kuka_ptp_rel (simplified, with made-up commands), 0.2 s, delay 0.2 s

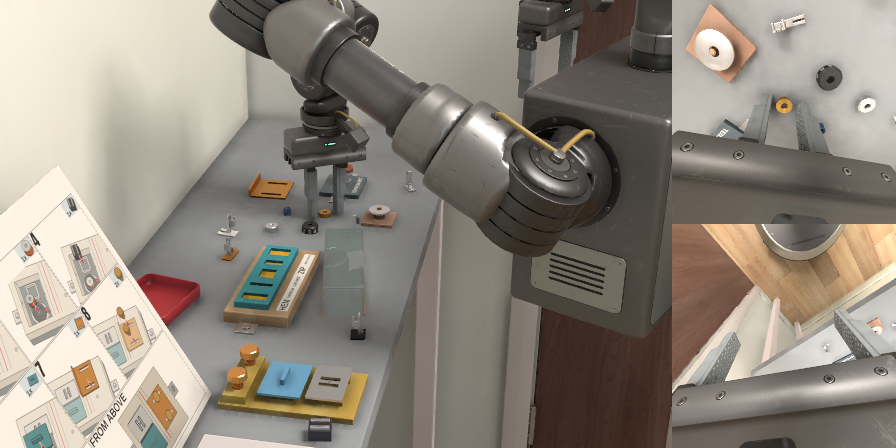R joints 164 26 -114 142 -40 49 -146, 273 -160 1051, 0 0 -100, 0 100 0, 110. L joints 118 10 -114 103 -65 22 150, 495 78 877, 0 0 -100, 54 84 0, 29. Torso joints 585. Base. Camera -437 1256 1562, 55 -71 -43, -79 -61 -1

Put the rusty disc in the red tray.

R: PTP_REL {A1 0.04, A2 0.15, A3 -0.11, A4 -0.10, A5 -0.14, A6 0.13, A7 -0.29}
L: PTP_REL {A1 3.31, A2 -3.56, A3 -0.11, A4 -5.55, A5 -0.71, A6 5.48, A7 -1.14}
L: GRIP(39.9)
SET_torso({t1 -0.9})
